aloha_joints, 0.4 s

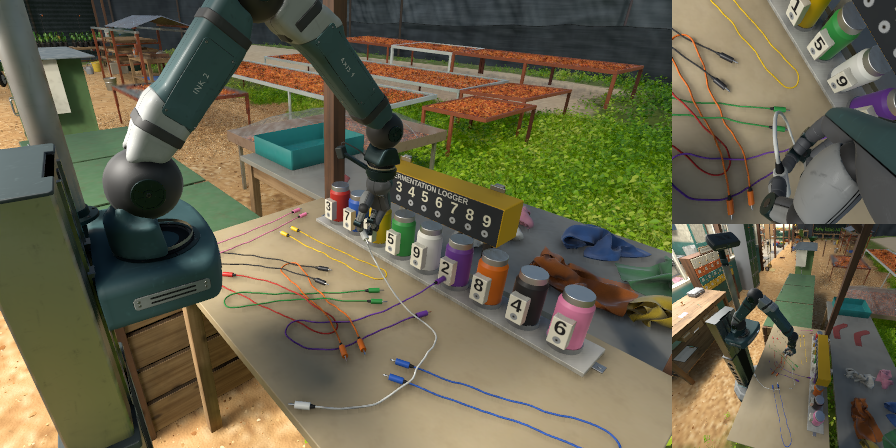R joints 2 30 110 42 -25, 475 -16 1099, -58 -23 -78, 71 31 -63, 0, tips 20 34 107, 18 58 108, 6 40 64. Torso joints 820. Base. Camera 5 -672 1540, 46 76 -46, 85 -52 0
[0.038, 0.525, 1.913, 0.740, -0.441, 0.00, 0.020, 0.034, 0.107, 0.018, 0.058, 0.108, 0.006, 0.040, 0.064, 0.820, 0.000, 0.000, 0.000]

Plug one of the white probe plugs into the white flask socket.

[-0.034, 0.482, 1.998, 0.548, -0.888, 0.00, 0.020, 0.053, 0.093, 0.023, 0.038, 0.093, 0.006, 0.040, 0.064, 0.820, 0.000, 0.000, 0.001]
